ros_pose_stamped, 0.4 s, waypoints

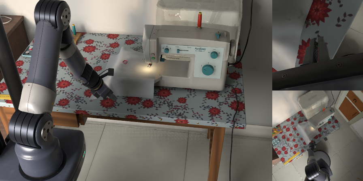R 201 447 50, 41 35 -84, 66 -75 2, 6. Camera 571 -722 1077, -17 76 -63, 98 18 -5
pose: {position: {x: 0.2009, y: 0.4469, z: 0.0501}, orientation: {x: -0.896, y: -0.342, z: -0.267, w: 0.093}}
gripper: {position: 0.0058}

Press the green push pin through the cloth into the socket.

pose: {position: {x: 0.2031, y: 0.5021, z: 0.1228}, orientation: {x: -0.870, y: -0.385, z: -0.292, w: 0.097}}
gripper: {position: 0.0005}
